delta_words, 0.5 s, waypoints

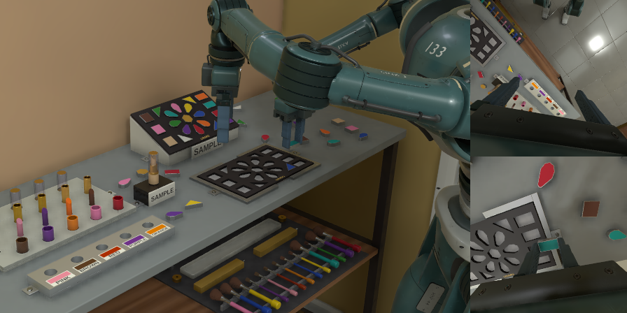R 176 788 1817, -1 100 -1, 72 1 70, 37. L 1 547 1334, 0 100 0, -6 0 -100, 110. Base. Camera 1672, 1 42 91, 100 -3 0

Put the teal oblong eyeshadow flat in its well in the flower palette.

R left 37 down 11 near 13 ccw 5 close 3 L right 0 B500500500
